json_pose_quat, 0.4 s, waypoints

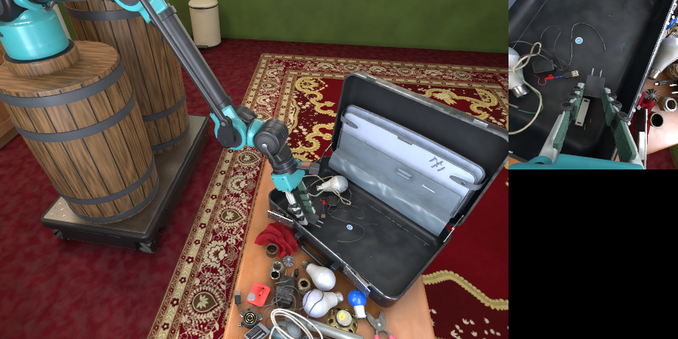R 428 806 42, 19 44 -88, 91 -40 0, 35. Camera 1020 779 761, -71 -15 -69, -18 98 -2
{"arm": {"position": [0.428, 0.806, 0.042], "rotation": [0.135, -0.813, -0.529, -0.205], "gripper": 0.035}}

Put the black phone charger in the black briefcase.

{"arm": {"position": [0.429, 0.806, 0.032], "rotation": [0.135, -0.813, -0.528, -0.204], "gripper": 0.050}}
